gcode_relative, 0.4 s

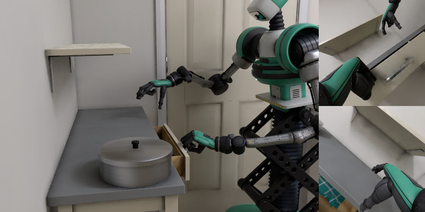R 604 -106 912, 48 12 -87, 84 21 49, 96, tips 15 -12 123, 24 106 124, 6 106 125, -10 40 66, -21 39 60. L 511 155 766, 73 -32 -60, -55 24 -80, 0, tips 21 -44 80, 18 -43 123, 6 -43 74, -10 -40 66, -22 -39 60. Base. Camera 801 1386 1211, -16 -97 -21, -99 16 -2

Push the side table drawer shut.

T2 G91 G1 X30.5 Y-0.4 Z-0.9
T2 M100 (index) 0.0 -2.9 -0.1
